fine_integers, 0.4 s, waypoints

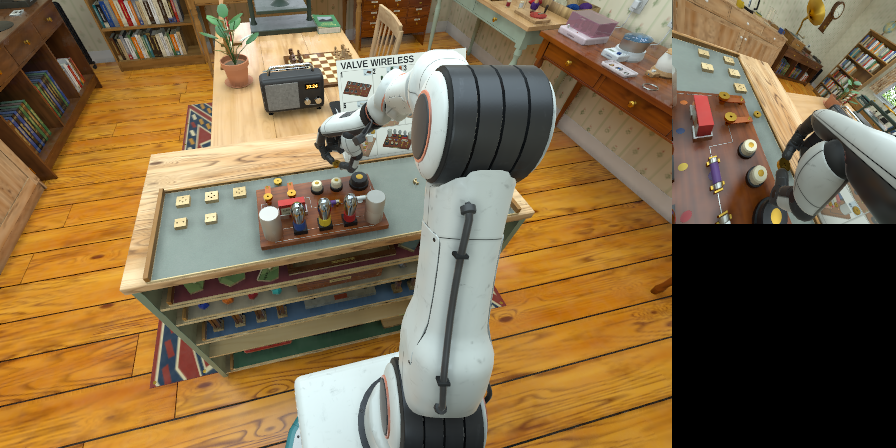R 693 -22 86, 4 3 -100, 77 63 5, 8, tips 24 45 154, 25 84 157, 9 64 89, -14 61 79, -31 59 72. Base. Camera 16 139 673, 62 -14 -77, -23 -97 0
69305,-2164,8631,13387,28157,637,770,2435,4489,15379,2525,8410,15690,901,6366,8871,-1425,6089,7945,-3106,5910,7210,0,0,0

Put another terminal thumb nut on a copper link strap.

69146,7869,9247,13356,28171,753,0,2583,5312,15081,2687,7582,15297,899,6369,8860,-1463,6063,7949,-3030,5878,7259,2,-3,-2
